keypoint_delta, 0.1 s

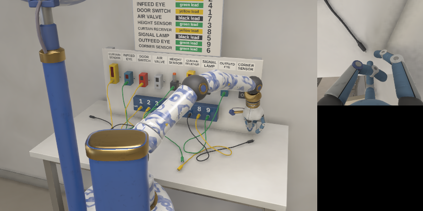R 413 727 1302, 14 97 19, 58 -23 78, 29, tips 0 28 103, 17 9 147, -17 9 147. Base. Camera 781, -1 41 91, 100 2 0

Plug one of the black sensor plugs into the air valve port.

R486508495501499498506503483i500500500m500500499 B500500500
